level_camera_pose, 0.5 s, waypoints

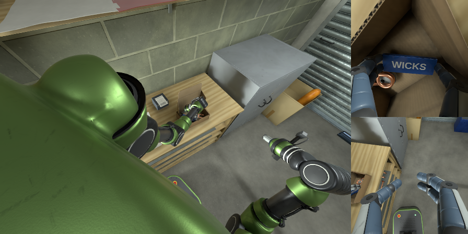R 438 520 190, 46 77 45, 70 0 -72, 32, tips 0 -25 145, 12 24 146, -12 24 147. L 110 891 564, 0 100 0, -95 0 31, 105, tips 0 61 146, 12 -61 147, -12 -61 147. Base. Head 46 57. Camera 930, 0 84 54, 100 0 0
R609630298546577545570500428032t500500500i500500500m500500500 L527723391500600500405500531105t500500500i500500500m500500500 B500500500 E500500

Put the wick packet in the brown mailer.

R610630298546577545570500428032 L527728391500600500405500532099t500499500i500501501m500502501 E499500
